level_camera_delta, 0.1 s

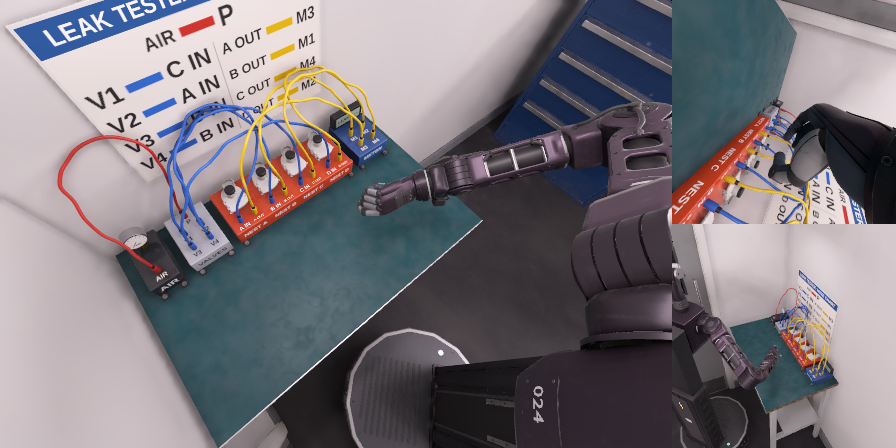R 83 587 369, -72 46 53, -59 0 -81, 10, tips 14 24 90, 14 56 92, 5 37 62, -9 34 56, -18 33 50. Base. Camera 1525, 3 89 45, 100 -4 0

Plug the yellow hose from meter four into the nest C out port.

R509494489500500500499t500500500i500500500m500500500r500500500l500500500 B500500500
